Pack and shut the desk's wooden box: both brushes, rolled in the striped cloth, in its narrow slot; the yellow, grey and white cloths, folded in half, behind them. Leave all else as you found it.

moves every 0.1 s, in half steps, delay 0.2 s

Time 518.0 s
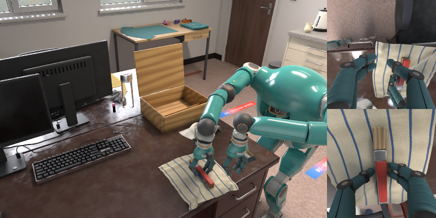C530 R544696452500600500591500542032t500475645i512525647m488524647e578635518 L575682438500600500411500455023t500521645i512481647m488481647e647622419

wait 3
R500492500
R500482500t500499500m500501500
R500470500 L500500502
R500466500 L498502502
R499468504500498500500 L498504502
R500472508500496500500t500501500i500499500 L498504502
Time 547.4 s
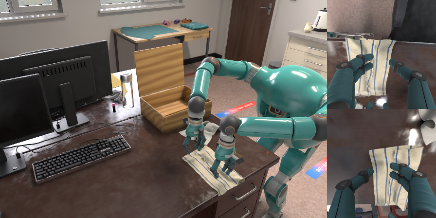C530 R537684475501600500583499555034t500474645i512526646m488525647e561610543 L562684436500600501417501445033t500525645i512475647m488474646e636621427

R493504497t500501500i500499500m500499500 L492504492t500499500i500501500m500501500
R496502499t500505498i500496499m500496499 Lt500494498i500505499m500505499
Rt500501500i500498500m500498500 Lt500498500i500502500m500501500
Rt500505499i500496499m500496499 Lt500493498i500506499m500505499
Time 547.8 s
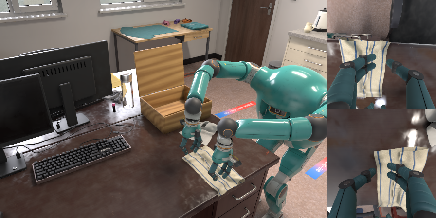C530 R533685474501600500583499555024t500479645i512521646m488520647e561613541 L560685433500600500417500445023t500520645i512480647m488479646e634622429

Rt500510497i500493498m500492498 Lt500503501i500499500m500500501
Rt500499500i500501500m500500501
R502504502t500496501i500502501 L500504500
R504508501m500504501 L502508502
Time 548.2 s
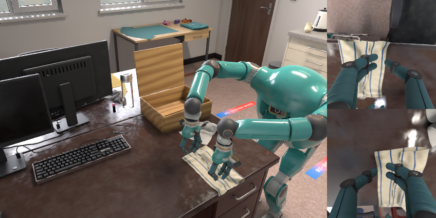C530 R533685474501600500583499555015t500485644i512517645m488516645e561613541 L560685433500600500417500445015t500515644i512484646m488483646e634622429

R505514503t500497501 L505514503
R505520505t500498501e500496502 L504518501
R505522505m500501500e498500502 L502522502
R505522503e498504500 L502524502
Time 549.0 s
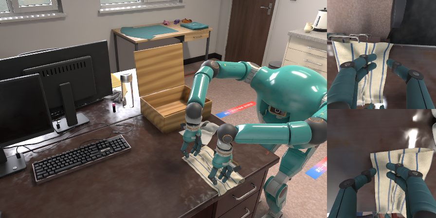C530 R535692475501600500583499555022t500480646i512518646m488519646e560614542 L560691434500600500417500445022t500520645i512481646m488481647e634625428

R500514500 L500516500
R500510500 L500510500
hold
L500502500
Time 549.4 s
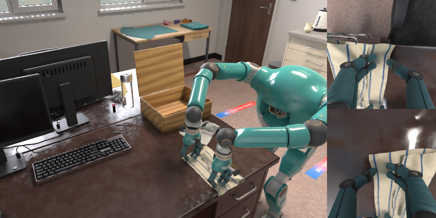C530 R535696475501600501583499555022t500480646i512518646m488519646e560616542 L561696434500600500417500445022t500520645i512481646m488481647e634627428

R500500500
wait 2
R500504500 L500502500
R500506500 L500506500
R500506500 L500508500
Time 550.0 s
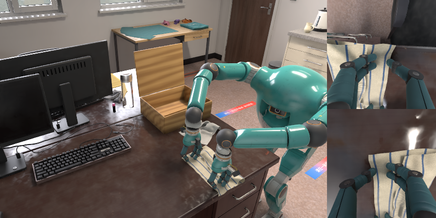C530 R535696475501600500583499555022t500480646i512518646m488519646e560617541 L561697434500600500417500445022t500520645i512481646m488481647e634628428

R500506500 L500506500
R500508500 L500508500
R500510500500500500500
Lm500499500
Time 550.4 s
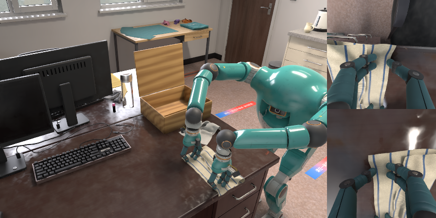C530 R535697475501600500584499555021t500480645i512518646m488519646e559617541 L561698434500600500417500445021t500520645i512481646m488482647e634628428

R500508500
Li500499501
Ri500501501
L500508498m500498501
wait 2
Rt500504500i500495500m500496500 Lt500495501i500504501m500504501
Lt500495500
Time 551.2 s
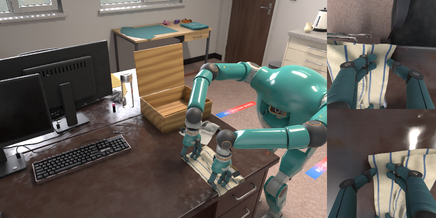C530 R535697475500600500584500555021t500481645i512518646m488519646e559617542 L561698434500600500417500445021t500520645i512482646m488482646e634628428

Rt500504500i500495500m500496500 Lt500495500i500504500m500504500
Rt500504500i500495500m500496500 L500508498t500494500i500505500m500505500
Rt500504500i500495500m500496500 Li500505500m500505500
Rm500496500 Lt500494500i500505500m500505500
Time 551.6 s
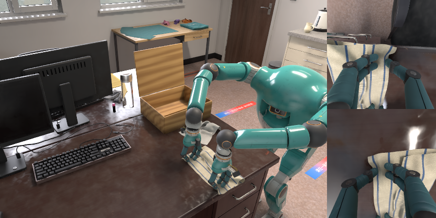C530 R535697475500600500584500555013t500485645i512514646m488515646e559617541 L561698434500600500417500445014t500515646i512485646m488485647e634628428

R500510502t500504500i500496500m500496500 Lt500494500i500505500m500505500
Ri500496500m500496500 Lt500494500i500505500m500505500
Rt500503501i500496501m500496501 L500506498t500494500i500505500m500505500
R498508500t500503501i500496501m500496501 L500508498t500494500i500505500m500505500
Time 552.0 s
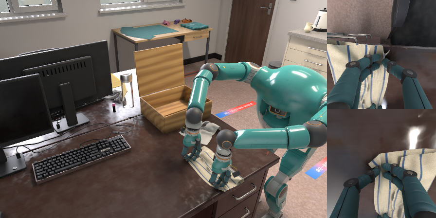C530 R535697475500600500584500555003t500489645i512509646m488510646e559617542 L561698434500600500417500445002t500509646i512491647m488490647e634628428

Rt500503500i500496500m500496500 Li500506500m500506500
Rt500505500i500494500m500495500 Lt500497499i500504500m500506500
Rt500503500m500494500 Li500502499m500507499
Rt500501500i500499500 L500510498t500489496i500508497m500506497
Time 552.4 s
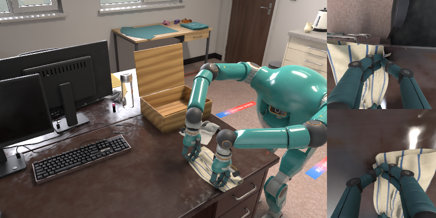C530 R535697475500600500584500555000t500491646i512505647m488506647e559617541 L561697434500600500417500445000t500506647i512493648m488494648e634628428

Rt500508497i500493497m500494497 L500508498t500483492i500512494m500510494
R498510502t500514493i500488494m500490494 Lt500479489i500516493m500513493
Rt500519490i500484492m500486492
R500508502
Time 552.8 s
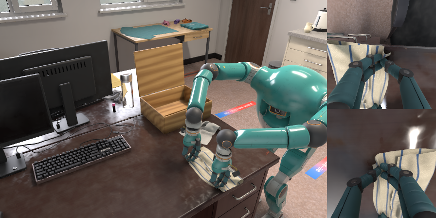C530 R535697475500600500584500555000t500492646i512504648m488504647e559617542 L561697434500600500417500445000t500505647i512493648m488496646e634628428

Ri500485493m500487494
hold
L502510498
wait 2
R500506502 L502506500
R501502504 L504504499500500500500
R503496505500500502500 L504498501
R505490505 L507492503498500500500
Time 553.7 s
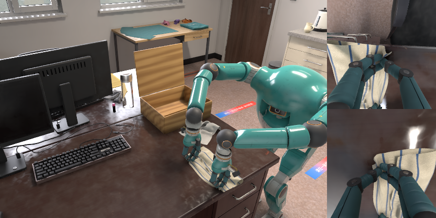C530 R535697475501600500584500555000t500493646i512503647m488503647e559617542 L561697434500600500417500445000t500505647i512493648m488498646e634628428

R508484506498500502500 L510488506498500502500
R510482508497500503500 L510484506498500502500
R510482508499498504500 L510484506498500502500
R510484508499498504500 L512484508498500502500
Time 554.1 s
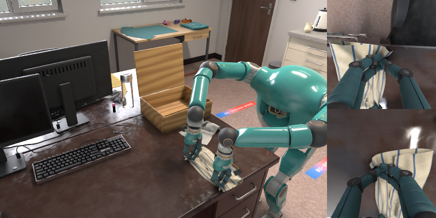C530 R536695476499600499583501555000t500493645i512503647m488503646e559614544 L562696435498600499417498445000t500504646i512493648m488500645e636627426

R510486508498500502500 L512484508498498502500
R512484508498500502500 L512484508498500502500
R512486509497500505500 L512486508497500503500
R512484509497500505500 L514486507497500505500
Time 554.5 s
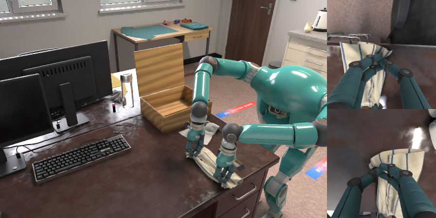C530 R539691478496600498583504556000t500493645i512503647m488503647e559610547 L564692436496600498417496444000t500504646i512493648m488500645e639624424

R515486511497500505500 L517486511497500505500
R515488511497500505500e505474513 L517486511497500505500
R517490511497500505500 L515490511497500505500
R517490511 L516492509497500505500
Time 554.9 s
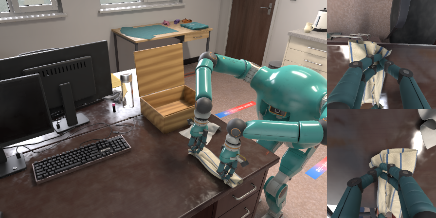C530 R542688480493600495583509556000t500493645i512503647m488503647e559605551 L567689438493600495417492445000t500504646i512493648m488500645e643621422

R515492511497500505500 L517494511497500505500
R517496511495500507500 L517496511497500505500
R520498514495500507500 L517496512495500505500
R518496514495500507500 L519496512495500507500
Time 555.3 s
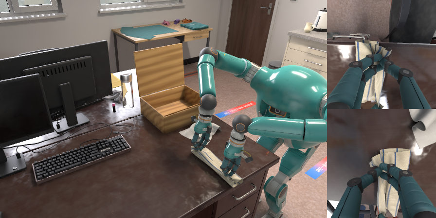C530 R545686482489599493582513555000t500493645i512503647m488503647e559600554 L571687441489599493418487445000t500504646i512493648m488500645e647619419

R517498512495500507500e498492517 L519498512495500507500
R519500512495500507500e494498518 L519500512495500507500
R517502512495502505500e494498520 L519502512495500507500
R517504512495500505500e497498513 L519504512495500507500
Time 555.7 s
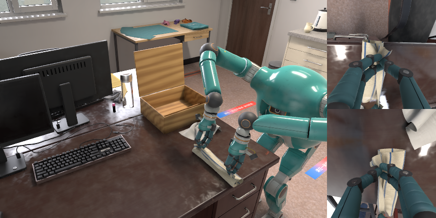C530 R549685485483598489581520555000t500493645i512503647m488503647e560596558 L575686443484598489418481446000t500504646i512493648m488500645e650617418

R517506512495500507500e496500511 L519506512495500507500
R519506512496500509500e496500511 L517508512495500507500
R517510512495500507500e499498506 L517510511495500505500
R517510511495500507500e501494506 L517510511495500505500
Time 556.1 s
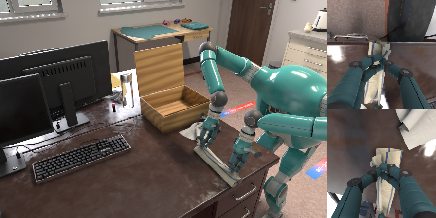C530 R553686487478597486580526554000t500493645i512503647m488503647e559596561 L579687446478596486420474447000t500504646i512493648m488500645e654616416

R517510511495500507500e499500504 L517510511495500507500
R515512511495500507500e495506505 L517512511495500507500
R515514511495500507500e495508503 L517514511495500507500
R515514511495500505500e495510503 L517514511495500507500
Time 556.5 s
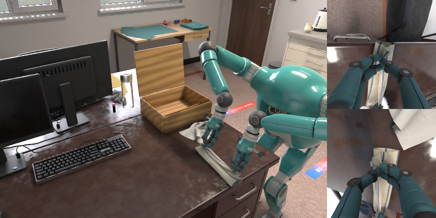C530 R557688490472594482578533553000t500493645i512503647m488503647e559596563 L582689448473595482421468448000t500504646i512493648m488500645e656616415

R517512511497500505500e495508503 L517512511497500505500
R517510511497500505500e498502500 L515508511497500505500
R515508511 L512508509
R512506509498500502500 L512508508
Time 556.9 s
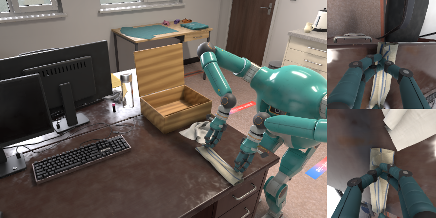C530 R560691492468592479577538552000t500493645i512503647m488503647e557598563 L586692451468593479423462449000t500504646i512493648m488500645e657617414

R510506506 L510506506498500500500
R507504505 L507502505
hold
L500500500
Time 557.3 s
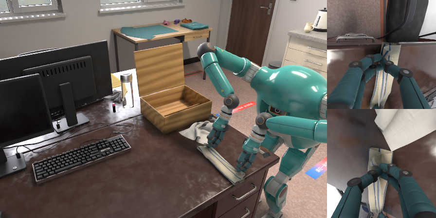C530 R563692494466591478576541551000t500493645i512503647m488503647e557598563 L588693452467592478424460449000t500504646i512493648m488500645e657618414

Le502494500
hold
hold
L502500502
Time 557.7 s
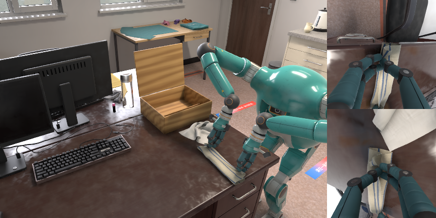C530 R563692494466591478576540551000t500493645i512503647m488503647e557598563 L589693453467592478424460449000t500504646i512493648m488500645e657617414

R502500502 L505500503
R505502503 L507500505
R505502503 L509502504
R507502505 L512502506
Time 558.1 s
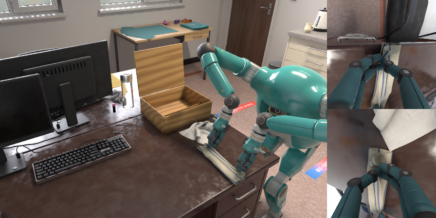C530 R563692494466591478576540551000t500493645i512503647m488503647e557598563 L589693453467592477424460449000t500504646i512493648m488500645e657617414

R508502506 L512502508
R508500506 L512502508
R508502506 L512502508
R510502506 L512502508
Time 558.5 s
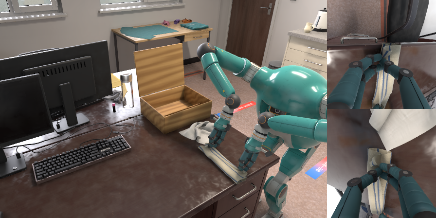C530 R565693495466591478576540551000t500493645i512503647m488503647e557598563 L591693454467592477424460449000t500504646i512493648m488500645e658617414

R512504508 L512504508
R510504508 L512504508
R508504506 L510504506
R507504505 L507504505
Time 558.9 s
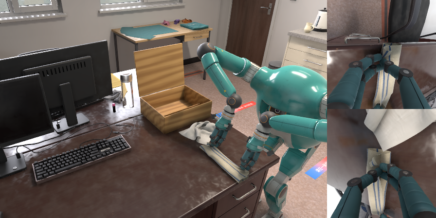C530 R567693496466591478576541551000t500493645i512503647m488503647e558598563 L594694456467592477424460449000t500504646i512493648m488500645e658618414

R505504503 L505504503
R502502502
hold
hold
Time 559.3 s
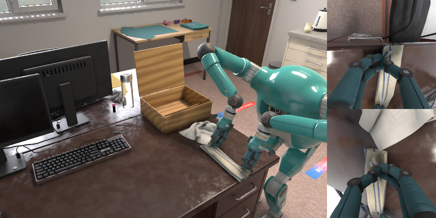C530 R568694497466591478576541551000t500493645i512503647m488503647e557598563 L596695457467591477424460449000t500504646i512493648m488500645e658618413

Rt500516492i500486493m500488494 Lt500482490i500515493
Rt500510494i500492495m500494496 Lt500489493i500510495m500502498
Rt500498498i500504498m500505499 Lt500503498i500499498m500491501
Rt500490500i500512499m500513500 Lt500513499i500491499m500484502
Rt500489501i500513500m500513500 Lt500514500i500490499m500483502
Rt500490502i500511501m500510501 Li500491500m500489501
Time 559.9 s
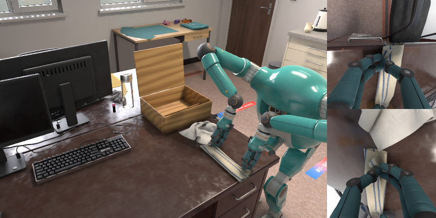C530 R569694498466591478576540551000t500492644i512505646m488506646e557598563 L596695457467592477424460449000t500505645i512492647m488497644e658618413

Rt500496501i500505501 Li500496500
Rt500499500m500501500 Lt500501500
hold
hold
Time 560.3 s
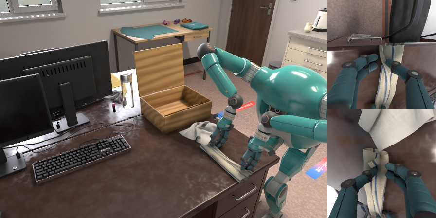C530 R569694498466591478576540551018t500482645i512517647m488516646e557598563 L596695457467592477424460449018t500518645i512483646m488483646e658618413

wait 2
R503496505502500498500 L504496501502500498500
R506492509503500495500 L509492504505500495500
R508486506506500490500 L509486504506500492500e508484500
R507480503509500488500i500499500 L507480503508500488500m500499500e507478503
R502472491511502485500t500504499i500496499m500497500 L496472501511500483500t500495498i500503499m500502499
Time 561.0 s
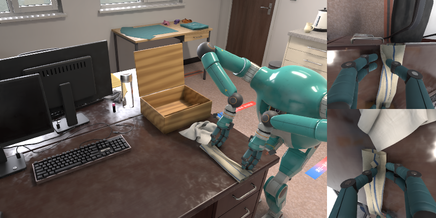C530 R570693499469593479577537552018t500482645i512517647m488516646e557597564 L597694458469593480423463449018t500518645i512483646m488483646e658618413

R498468482512502481500t500503500i500497500e508488498 L484468502512500481500t500497500i500503500m500503500
R496476474512500481500t500504499i500496499m500497499 L476474503512500481500t500498499i500501500m500502500
R497488468512498481500t500502500i500498500m500498500 L474486504512500481500t500494498i500504499m500505499
R494496466512500483500t500502499i500498499 L468492503512500483500t500501500i500499500m500499500
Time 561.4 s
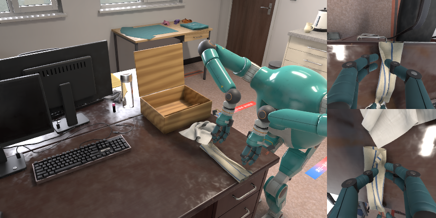C530 R570687497481597488581523554012t500485645i512514646m488514646e559595565 L595688458481597487419477446013t500515645i512485646m488485646e659613414

R494500464511500483500t500506498i500495499m500495499 L466496502511500485500t500497499i500503499m500502499
R494500466509500486500t500500501i500499500m500501500 L467498501509500486500t500501502i500501501m500501501
R493500469508500488500t500503499i500497499m500497499 L468500503508500488500t500500501i500500501m500501500
R495500477506500490500t500499502i500500501m500500501 L474500502506500490500t500495499i500504499m500504499
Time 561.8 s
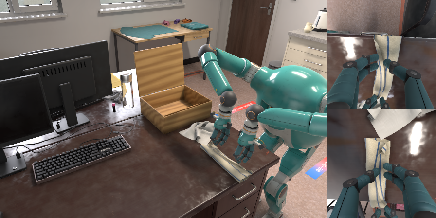C530 R569686489494600496583507556005t500489644i512511646m488511646e558599559 L589686459494600496417493445009t500513644i512487646m488486645e652614417

R496500484503500493500t500503499i500498499m500498499 L482500500505500495500t500500501i500500501m500499500
R498500492502500498500t500508497i500494498m500494498 L492500500502500498500t500495498i500504498m500504499
Rt500501500i500499500m500499500 Lt500501501i500501501m500500501
Rt500504498i500497499m500497499 Lt500497499i500503499m500501500
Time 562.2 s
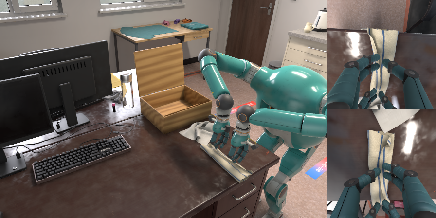C530 R568686485500600500583500556003t500490644i512509645m488510645e558603554 L584686460500600501417501445006t500511645i512488646m488488645e647616420

Rt500495503i500504502m500503502 Lt500492497i500506498m500505498
Rt500495502 Lt500499500i500501500m500501500
R498502498t500495502 L500502498t500504502i500498501m500499501
R497506497 L498506498m500498502
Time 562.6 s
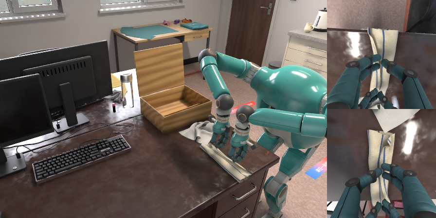C530 R568686485500600500583500556000t500492644i512508645m488509646e558603553 L584686460501600500417501445000t500506643i512493645m488491645e646616421

R495510497 L495512497
R493512497 L493514497
R493514495 L493516495
R493514495e502504491 L495516495
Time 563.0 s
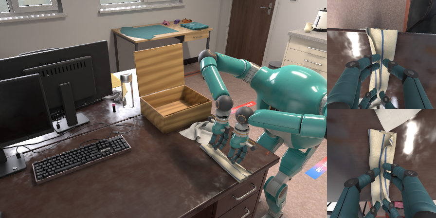C530 R567687484500600500583500556005t500488645i512511646m488510647e558604553 L583688459501600500417501445005t500511645i512490646m488489647e646617421

R493514495 L495516495
R495512495 L493514495
R495510497 L495510497
R495506497 L498506498
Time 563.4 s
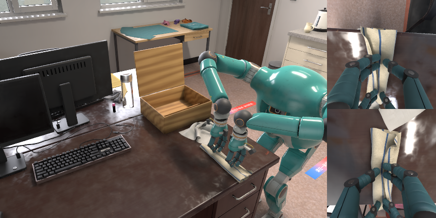C530 R566690483500600500583500556005t500488645i512511646m488510647e558605552 L582691458501600500417501445005t500511645i512490646m488489647e645619421

R498504498 L498504500
hold
hold
hold
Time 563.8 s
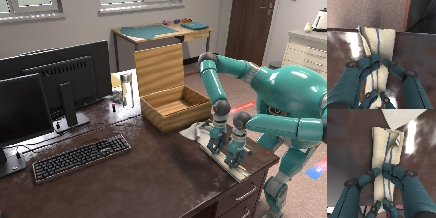C530 R565692483500600500583500556005t500488645i512511646m488510647e558606551 L581693458501600500417501445005t500511645i512490646m488489647e644620421

hold
R500502500 L500502500
R500504500
L500504500
R500504500 L500504500
L500504500
R500504500 L500504500
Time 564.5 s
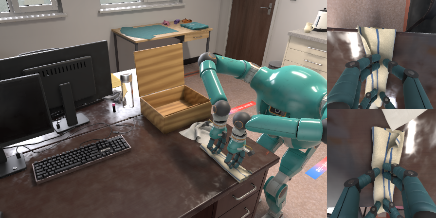C530 R565692483500600500583500556005t500488645i512511646m488510647e558607551 L581693458501600500417501445005t500511645i512490646m488489647e644620421

hold
R500504500 L502504500
R500504500 Lt500501500
hold
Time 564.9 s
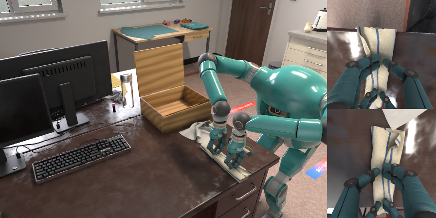C530 R565693483500600500583500556005t500488645i512511646m488510647e558607551 L581693458500600500417500445005t500511645i512490646m488489647e644620421

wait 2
R500504502t500497500i500503500m500503500 Lt500504501i500497501m500498500
R501506504m500504500 L502506500
R503506503t500495500i500505500m500507500 L504506501500500500500t500506501i500496500m500496500
R503504503t500495501i500505501m500507501 L504504501t500506501i500497500
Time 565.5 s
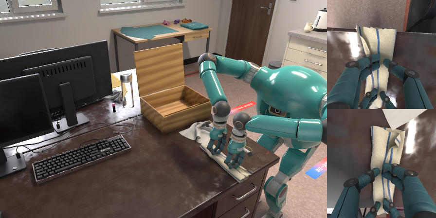C530 R565693483500600500583500556007t500487645i512511646m488511646e558607551 L581694458500600500417500445007t500513645i512489647m488489647e644620421

R503504503t500493501i500507501m500509501 L504504501t500508501i500496500m500496500
R503504503t500493501i500507501m500508501 L504504501t500507500m500497500
R503502503t500491501i500509501m500510501 L504504501t500509500i500495500m500496500
R503504503500500502500i500509501 L504502501498500500500
